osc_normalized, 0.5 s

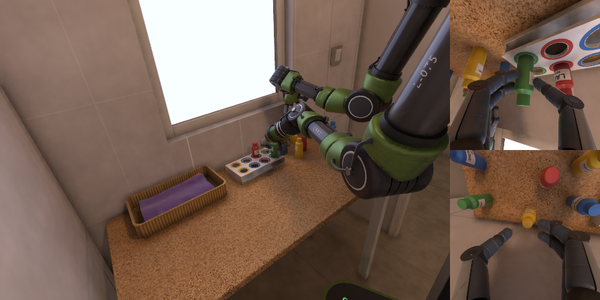R 480 -481 132, -4 -13 -99, 26 95 -14, 41, tips 0 -30 146, 12 29 147, -12 28 147. L 492 -250 93, 34 -57 -75, 87 50 1, 24, tips 0 21 145, 12 -18 146, -12 -22 146. Base. Camera 189 519 517, 52 -72 -45, -84 -53 -13

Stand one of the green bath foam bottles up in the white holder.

[0.000, 0.000, 0.000, 0.000, 0.000, 0.000, 0.34, 0.000, 0.000, 0.000, 0.000, 0.000, 0.000, 0.000, 0.000, 0.000, 0.002, -0.004, -0.074, 0.000, 0.000, 0.000, 0.86, 0.000, 0.000, 0.000, 0.000, 0.000, 0.000, 0.000, 0.000, 0.000, 0.000, 0.000, 0.000]
